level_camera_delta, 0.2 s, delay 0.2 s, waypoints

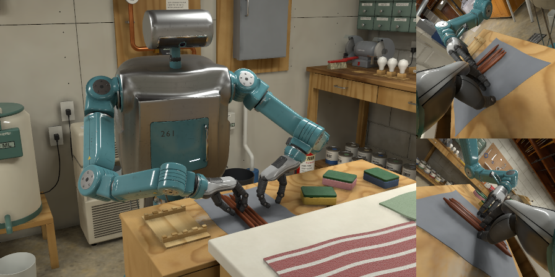R 71 540 1075, 43 89 18, 82 -46 34, 8, tips 15 35 124, 21 58 126, 4 58 125. L 181 545 1135, 0 100 -1, 90 1 43, 26, tips 15 -27 124, 21 -69 126, 4 -67 125. Base. Camera 560, 0 30 95, 100 1 0

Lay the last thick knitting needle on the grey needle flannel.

R503497501499499501518t500490500i500511500m500508499 L509473484500488500501t500502500i500499500m500500500 B500500500
